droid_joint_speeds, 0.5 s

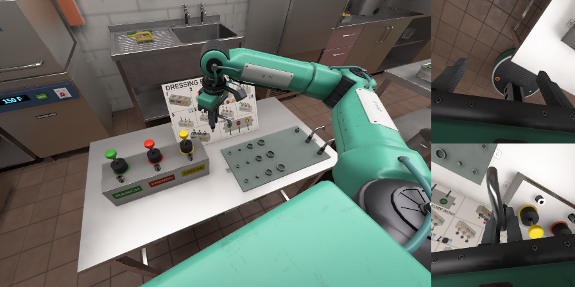R joints 83 51 -74 114 -91 100 29, 529 -235 255, 3 1 -100, -55 84 0, 10. L joints 95 78 -84 122 97 -99 60, 449 392 276, 0 0 -100, 26 -97 0, 110. Torso joints 665. Base. Head -27 48. Camera 125 -35 646, 59 -30 -75, -46 -89 0

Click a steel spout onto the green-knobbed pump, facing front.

[0.17, -0.56, -0.16, -0.17, 0.05, -0.01, 0.82, 1.00, 0.02, 0.00, -0.04, 0.00, -0.01, 0.02, 0.00, 0.00, 0.006, 0.000, 0.000, 0.000, 0.00, 0.00]
